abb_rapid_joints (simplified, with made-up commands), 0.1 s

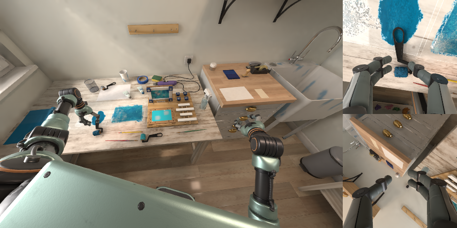R joints -5 8 128 0 -63 -130, 560 -271 234, 87 -6 -49, -32 68 -66, 34, tips 0 -26 146, 12 25 147, -12 25 147. L joints 25 50 48 44 -91 88, 423 652 67, -9 -5 -99, 49 -87 0, 34, tips 0 26 145, 12 -25 147, -12 -25 146. Torso joints 751. Base. Head 14 52. Camera 126 20 726, 60 15 -79, 24 -97 0
T_ROB_R: MoveAbsJ [-4.9,8.1,128.2,0.1,-62.5,-129.9], v10, fine, tool0;
T_ROB_R: g_MoveTo 33.9;
T_ROB_R: Set_thumb [0.0,-26.0,145.6];
T_ROB_R: Set_index [11.5,25.0,146.8];
T_ROB_R: Set_middle [-11.5,25.0,146.6];
T_ROB_L: MoveAbsJ [25.2,50.0,47.6,44.0,-91.5,88.5], v10, fine, tool0;
T_ROB_L: g_MoveTo 34.4;
T_ROB_L: Set_thumb [0.0,26.5,145.5];
T_ROB_L: Set_index [11.5,-25.1,146.6];
T_ROB_L: Set_middle [-11.5,-24.8,146.3];
Set_torso [751.5];
Set_base [0.0,0.0,0.0];
Set_head [14.0,52.0];

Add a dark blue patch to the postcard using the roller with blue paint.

T_ROB_R: g_MoveTo 34.6;
T_ROB_R: Set_thumb [0.0,-26.4,144.8];
T_ROB_R: Set_index [11.5,25.4,146.9];
T_ROB_R: Set_middle [-11.5,25.5,146.8];
T_ROB_L: MoveAbsJ [25.6,49.5,46.6,43.2,-90.5,88.0], v50, fine, tool0;
T_ROB_L: Set_thumb [0.0,26.0,145.1];
T_ROB_L: Set_index [11.5,-25.5,146.2];
T_ROB_L: Set_middle [-11.5,-24.4,146.2];
Set_base [0.1,0.3,0.0];
